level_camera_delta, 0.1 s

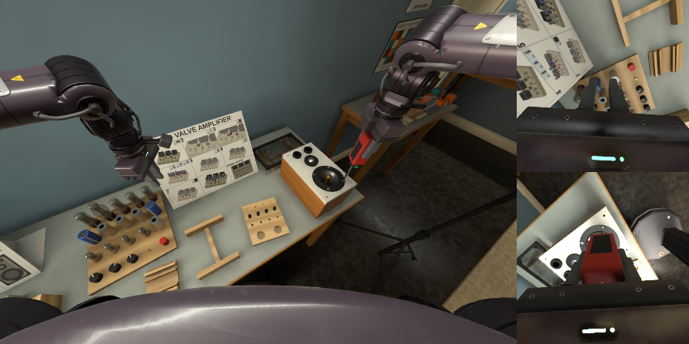R 319 368 377, 0 100 0, 0 0 -100, 42. L -301 417 298, 0 100 0, 0 0 -100, 18. Base. Head 0 52. Camera 1508, 0 79 62, 100 0 0

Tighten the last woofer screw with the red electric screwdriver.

R501506500500500500490 L500500501500500500500 B500500500 E499500
